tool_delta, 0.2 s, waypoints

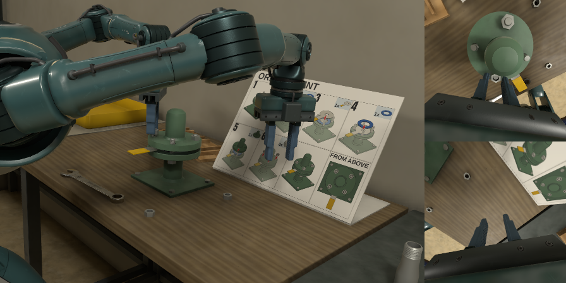R 157 266 870, 1 100 0, 97 -1 22, 34. L -123 277 1046, 1 100 -1, -5 -1 -100, 27. Base. Camera 412, 2 28 96, 100 -8 0

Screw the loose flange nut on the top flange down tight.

R500500500 L501503500500499441500 B500500500
